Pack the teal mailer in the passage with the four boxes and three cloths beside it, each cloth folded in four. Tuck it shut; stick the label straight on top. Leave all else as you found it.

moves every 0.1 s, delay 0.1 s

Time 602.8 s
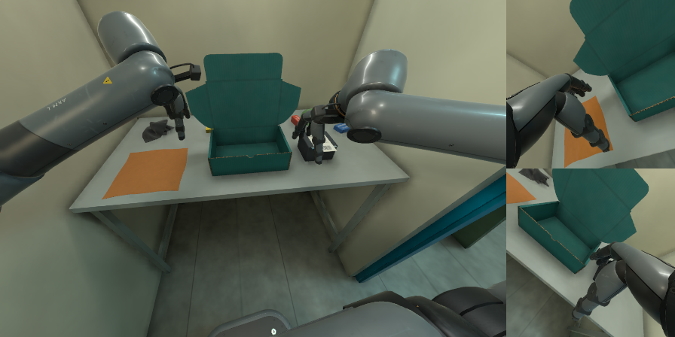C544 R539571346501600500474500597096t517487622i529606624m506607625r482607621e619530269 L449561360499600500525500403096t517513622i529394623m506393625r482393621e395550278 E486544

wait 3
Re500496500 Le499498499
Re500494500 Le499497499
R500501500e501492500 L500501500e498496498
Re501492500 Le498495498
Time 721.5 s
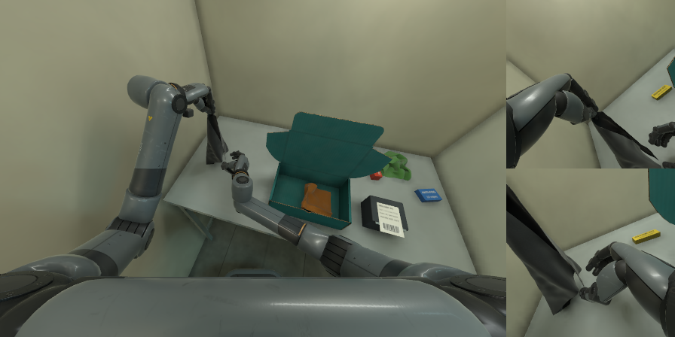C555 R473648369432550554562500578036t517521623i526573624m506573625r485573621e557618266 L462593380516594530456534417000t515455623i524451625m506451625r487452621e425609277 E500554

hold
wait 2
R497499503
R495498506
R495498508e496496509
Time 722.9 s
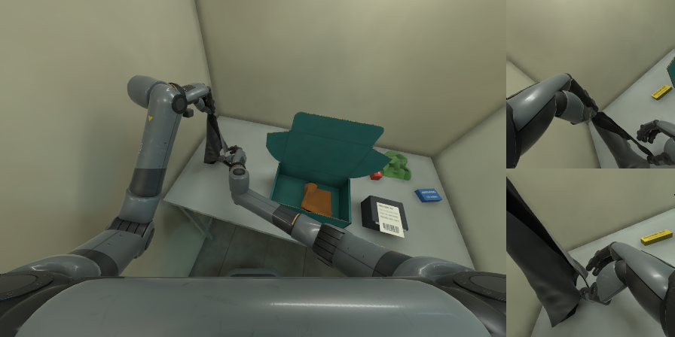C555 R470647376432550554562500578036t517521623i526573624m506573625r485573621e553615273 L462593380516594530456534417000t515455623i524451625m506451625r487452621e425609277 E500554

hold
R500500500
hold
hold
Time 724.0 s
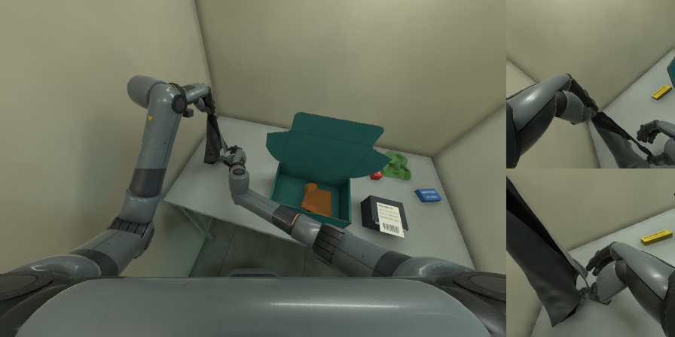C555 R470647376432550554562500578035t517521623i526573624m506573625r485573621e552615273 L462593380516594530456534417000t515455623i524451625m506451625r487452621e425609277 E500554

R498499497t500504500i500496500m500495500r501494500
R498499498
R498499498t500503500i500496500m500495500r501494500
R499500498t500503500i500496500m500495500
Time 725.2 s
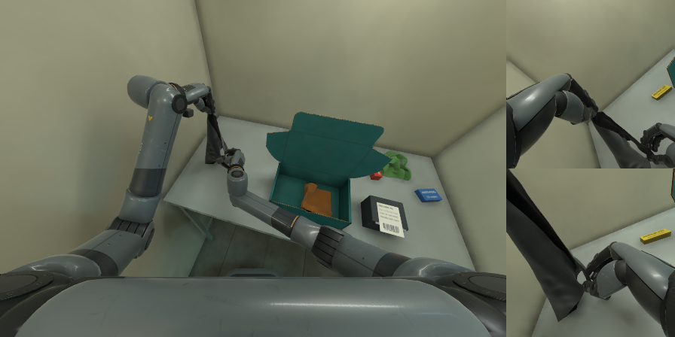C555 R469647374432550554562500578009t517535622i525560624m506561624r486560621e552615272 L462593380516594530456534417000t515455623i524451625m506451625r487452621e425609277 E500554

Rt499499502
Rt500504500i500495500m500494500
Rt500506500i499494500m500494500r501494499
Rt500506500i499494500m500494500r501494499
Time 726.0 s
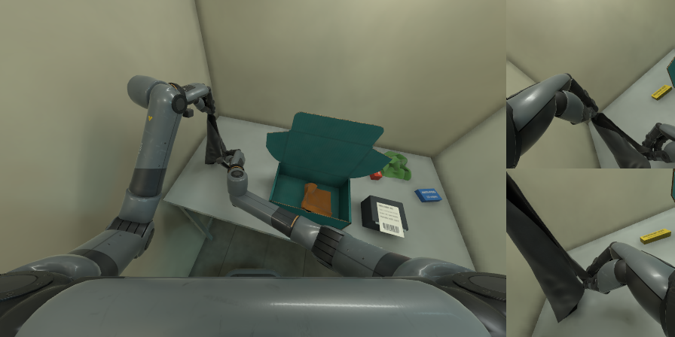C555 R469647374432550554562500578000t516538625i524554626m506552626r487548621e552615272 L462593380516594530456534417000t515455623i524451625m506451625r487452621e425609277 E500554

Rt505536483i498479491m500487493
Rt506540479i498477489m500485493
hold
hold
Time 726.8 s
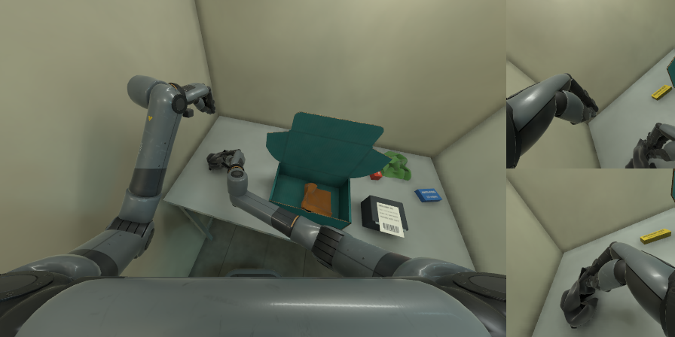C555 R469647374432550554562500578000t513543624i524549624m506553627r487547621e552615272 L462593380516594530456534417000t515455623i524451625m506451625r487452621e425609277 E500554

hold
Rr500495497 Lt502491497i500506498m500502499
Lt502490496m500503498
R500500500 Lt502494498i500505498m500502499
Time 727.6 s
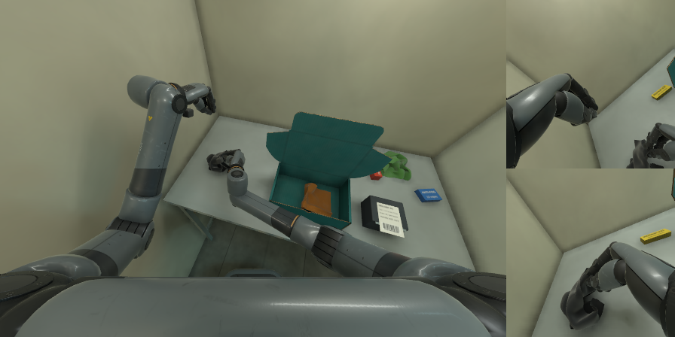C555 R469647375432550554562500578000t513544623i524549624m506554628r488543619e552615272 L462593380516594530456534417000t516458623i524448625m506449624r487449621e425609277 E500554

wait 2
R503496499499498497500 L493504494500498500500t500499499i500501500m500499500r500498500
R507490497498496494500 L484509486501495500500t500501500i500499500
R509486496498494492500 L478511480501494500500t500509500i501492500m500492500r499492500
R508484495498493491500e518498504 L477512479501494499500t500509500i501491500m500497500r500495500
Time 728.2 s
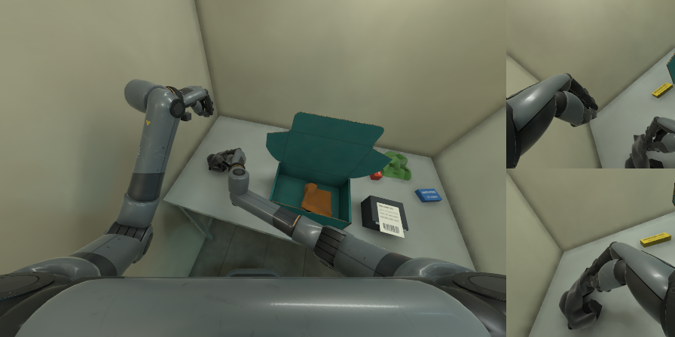C555 R470646374433554551560499580000t513544623i524549624m506554628r488543619e554616271 L459595377515594531459535416000t516458623i524447625m506448624r487448621e424611273 E500554

R508485496498493491500e520494510 L478512480501493499500t500508500m500493500r499493500
R509486497498493491500e523490515 L478513481501493500500t500503500m500497500r500497500
R509485497497494491500e522489515 L479513482501493500500t501506500i500495500m500492500r499493500
R508484496497494491500e517491512 L482512483501493500500t501510500i501490500m500488500r499491500
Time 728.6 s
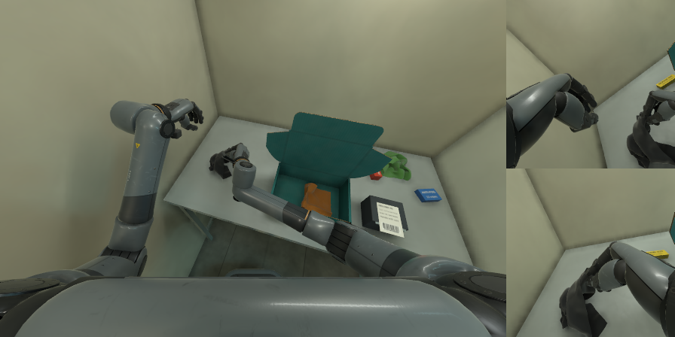C555 R474640372436564543551493586000t512545623i524549624m506554628r488543618e563613275 L449601369513593534468537413010t516467623i525439625m506441624r486440621e423616260 E500554

R507481495499494490500e513492511 L485511485500495500500t501512500i501489500m500487500r499491500
R506477495501495488500 L489510488500498500500t500508501r499491500
R504475496501496487500 L493510492
R504474496501497486500 L496510494
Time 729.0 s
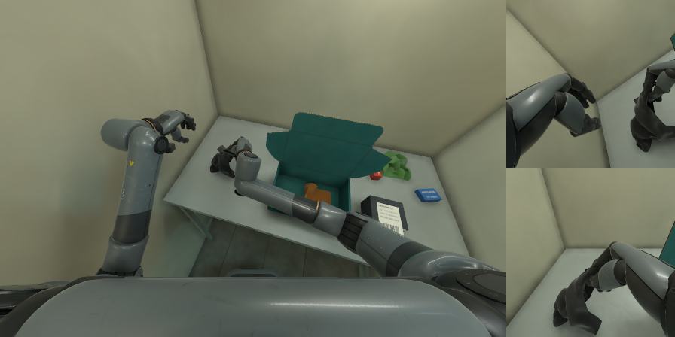C555 R477632370444574537542487590000t512545623i524549624m506555628r488543618e569610280 L442605362511593536474538411033t517478623i526428625m506428624r485430621e423619250 E500554

R504473496502497486500 L497509494
R504473495502496486500e504487515 L497509494
R505473495502496486500 L496509494
R505473496502497486500 L497509494
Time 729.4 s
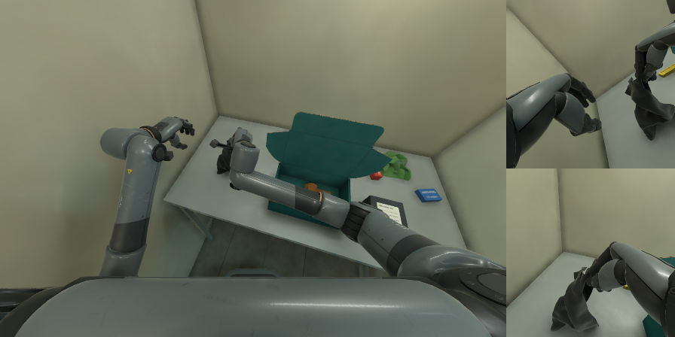C555 R480621368458583537534477591000t512546623i524549624m506555628r488543618e570605286 L441609360511593536474538411036t516479624i526427625m506427624r485427621e423619245 E500554

R504473496502497486500 L497510494
R503473495502496486500 L497510494
R504473495502496487500e500485515 L496509494
R504473495502497487500e500484515 L497509494
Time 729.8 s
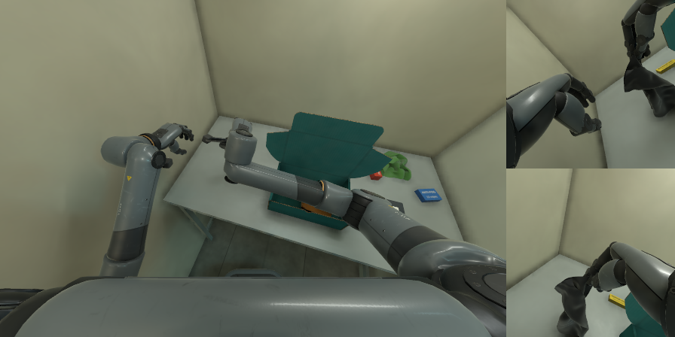C555 R482610366474589538523467592000t512546623i524549624m506555628r488543618e570600291 L439614357511593536474538411036t516479624i526427625m506427624r485427621e423620240 E500554

R504474495502497486500e498484515 L497509494
R504474495502496486500e498484514 L497509495
R504476496502496486500e498484513 L497509495
R503479496502497486500 L498508495
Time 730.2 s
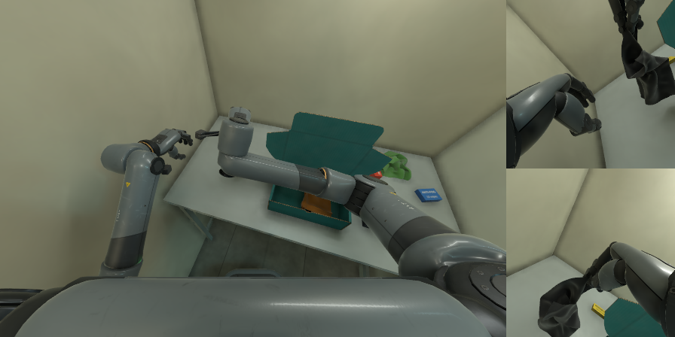C555 R485598363490591541511461591000t512546623i524548624m506555628r488543618e570593298 L438618355511593536474538411036t516479624i526427625m506427624r485427621e423620236 E500554

R502484497501498490500 L498505496
R501489498 L499503498
R501494499 L499502499
hold
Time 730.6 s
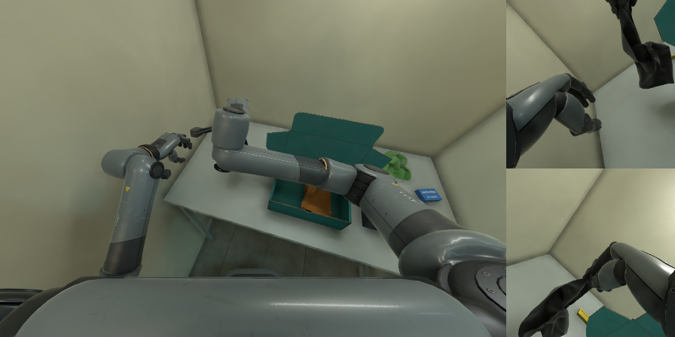C555 R486591362501591542503458591000t512546623i524548624m506555628r488543618e569588301 L437620353511593536474538411036t516479624i526427625m506427624r485427621e423620234 E500554

hold
hold
hold
hold
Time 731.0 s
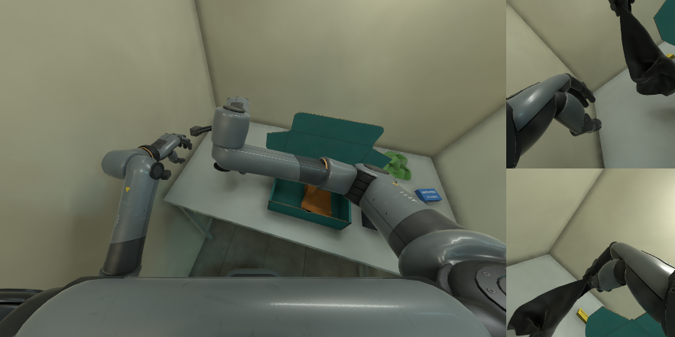C555 R486591362501591542503458591000t512546623i524548624m506555628r488543618e569588301 L437620353511593536474538411036t516479624i526427625m506427624r485427621e423620233 E500554

hold
hold
hold
hold
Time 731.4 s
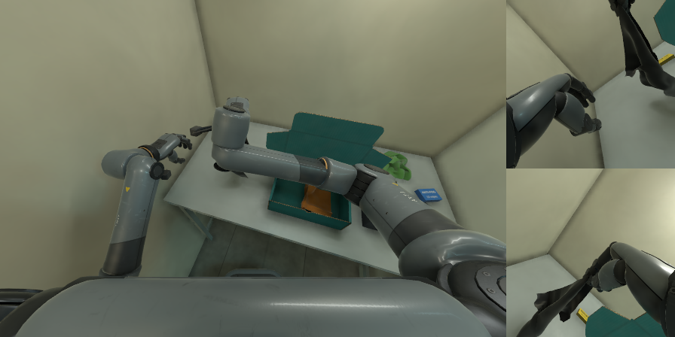C555 R486591362501591542503458591000t512546623i524548624m506555628r488543618e569588301 L437620353511593536474538411036t516479624i526427625m506427624r485427621e423620233 E500554

hold
hold
hold
hold
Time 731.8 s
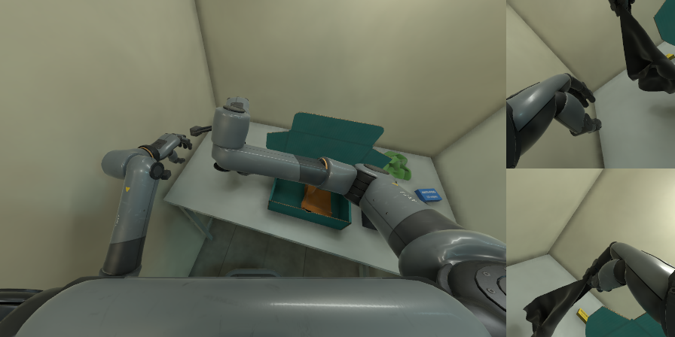C555 R486591362501591542503458591000t512546623i524548624m506555628r488543618e569588301 L437620353511593536474538411036t516479624i526427625m506427624r485427621e423620233 E500554

hold
hold
hold
hold
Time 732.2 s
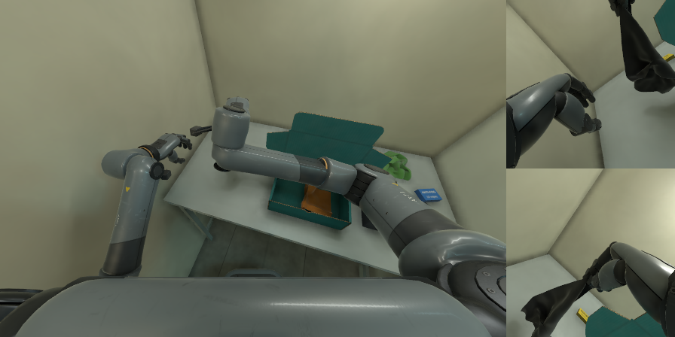C555 R486591362501591542503458591000t512546623i524548624m506555628r488543618e569588301 L437620353511593536474538411036t516479624i526427625m506427624r485427621e423620233 E500554

hold
hold
hold
hold
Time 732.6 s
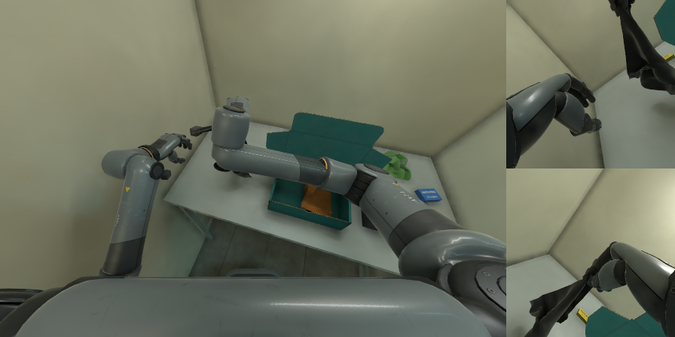C555 R486591362501591542503458591000t512546623i524548624m506555628r488543618e569588301 L437620353511593536474538411036t516479624i526427625m506427624r485427621e423620233 E500554

hold
hold
hold
hold
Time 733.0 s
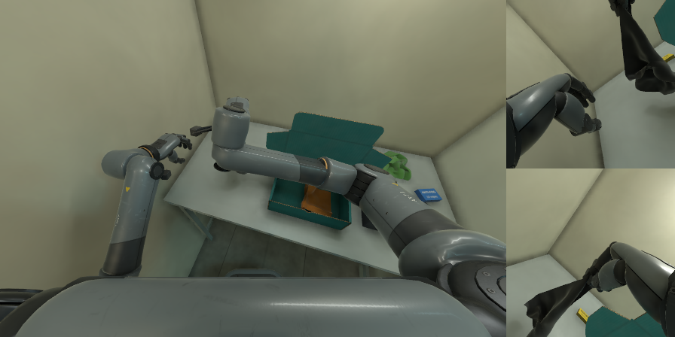C555 R486591362501591542503458591000t512546623i524548624m506555628r488543618e569588301 L437620353511593536474538411036t516479624i526427625m506427624r485427621e423620233 E500554

hold
hold
hold
hold
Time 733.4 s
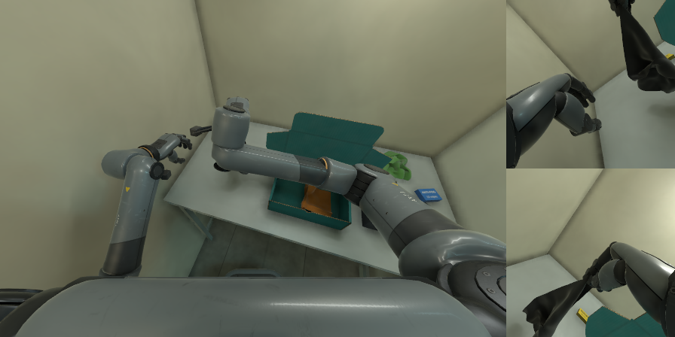C555 R486591362501591542503458591000t512546623i524548624m506555628r488543618e569588301 L437620353511593536474538411036t516479624i526427625m506427624r485427621e423620233 E500554

hold
hold
hold
hold
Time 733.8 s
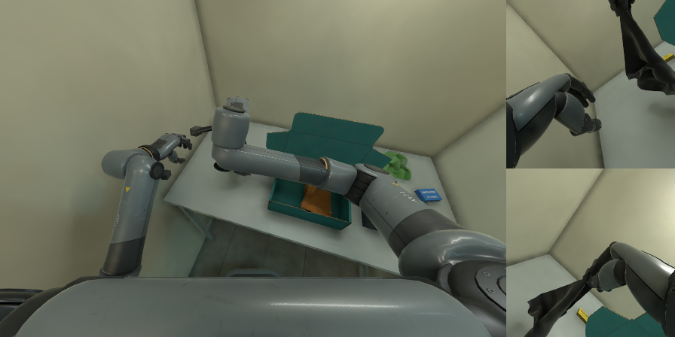C555 R486591362501591542503458591000t512546623i524548624m506555628r488543618e569588301 L437620353511593536474538411036t516479624i526427625m506427624r485427621e423620233 E500554

hold
hold
hold
hold
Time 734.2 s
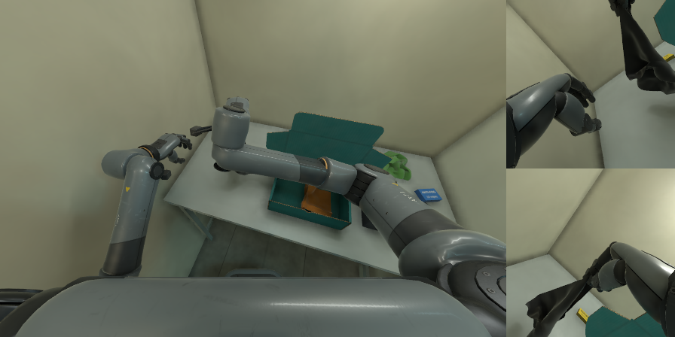C555 R486591362501591542503458591000t512546623i524548624m506555628r488543618e569588301 L437620353511593536474538411036t516479624i526427625m506427624r485427621e423620233 E500554

hold
hold
hold
hold
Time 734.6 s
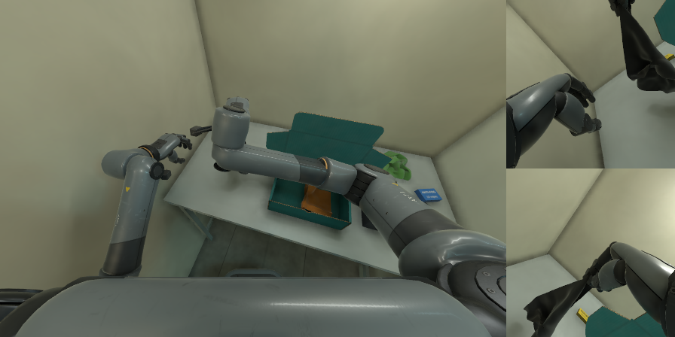C555 R486591362501591542503458591000t512546623i524548624m506555628r488543618e569588301 L437620353511593536474538411036t516479624i526427625m506427624r485427621e423620233 E500554

hold
hold
hold
hold
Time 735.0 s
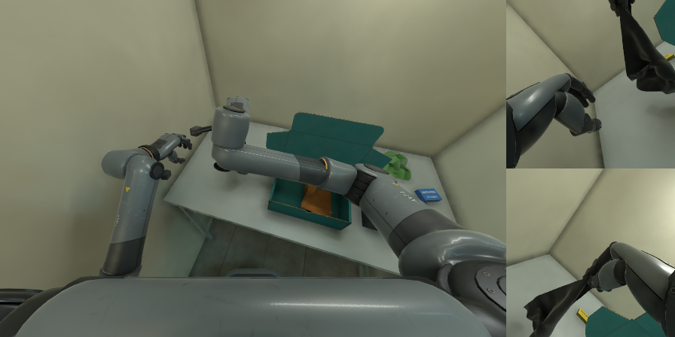C555 R486591362501591542503458591000t512546623i524548624m506555628r488543618e569588301 L437620353511593536474538411036t516479624i526427625m506427624r485427621e423620233 E500554

hold
hold
hold
hold
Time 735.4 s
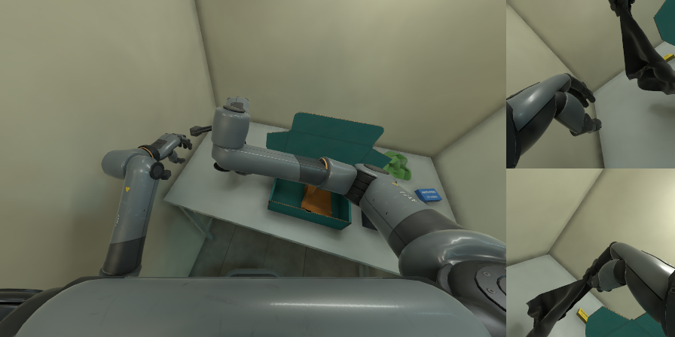C555 R486591362501591542503458591000t512546623i524548624m506555628r488543618e569588301 L437620353511593536474538411036t516479624i526427625m506427624r485427621e423620233 E500554

hold
R501501500500496500500 L502501499498497497500
R502503500500492500500 L504502499497495493500
R502504501500490500500 L506503499496495492500
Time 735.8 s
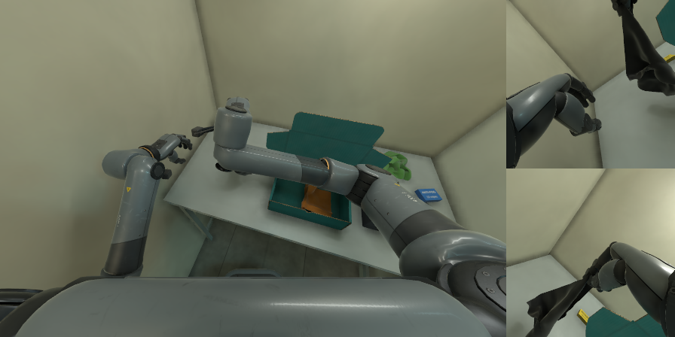C555 R487591362500591542499458591000t512546623i524548624m506555628r488543618e570589301 L437621353513593535478537410036t516479624i526427625m506427624r485427621e424620233 E500554

R502504501500489500500 L505503499496495493500
R502504501500490500500 L504503499496494493500
R501504500500490500500 L504503499496494492500
R501504500500490500500e517496496 L505503499496494492500e502500498
